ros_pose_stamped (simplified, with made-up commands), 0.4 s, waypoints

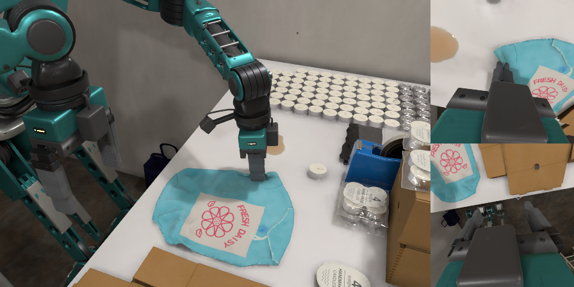R 433 -265 177, 9 0 -100, 0 -100 0, 94. L 598 30 15, 14 3 -99, 22 -98 0, 3. Camera 747 -584 527, -30 76 -57, 93 37 1
right_pose: {position: {x: 0.4328, y: -0.2651, z: 0.1766}, orientation: {x: 0.999, y: 0.000, z: 0.045, w: 0.002}}
right_gripper: {position: 0.0940}
left_pose: {position: {x: 0.5977, y: 0.0304, z: 0.0149}, orientation: {x: -0.991, y: -0.112, z: -0.069, w: 0.006}}
left_gripper: {position: 0.0032}

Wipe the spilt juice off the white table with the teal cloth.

right_pose: {position: {x: 0.4332, y: -0.2651, z: 0.1763}, orientation: {x: 0.999, y: 0.000, z: 0.044, w: 0.003}}
left_pose: {position: {x: 0.5791, y: 0.0443, z: 0.0169}, orientation: {x: -0.986, y: -0.150, z: -0.068, w: 0.009}}
left_gripper: {position: 0.0049}
